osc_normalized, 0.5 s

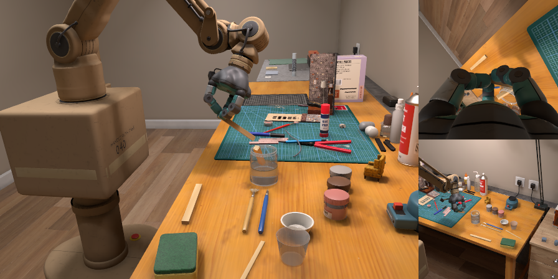R 528 -189 152, -38 -40 -84, 86 18 -48, 7, tips 0 -7 106, 15 8 113, -15 9 113. Camera 688 -1022 388, -21 92 -34, 98 20 -6

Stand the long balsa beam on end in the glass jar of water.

[0.246, -0.238, 0.314, -0.190, 0.429, 0.572, 1.00, 0.000, 0.000, 0.000, 0.000, 0.000, 0.000, 0.000, 0.000, 0.000]
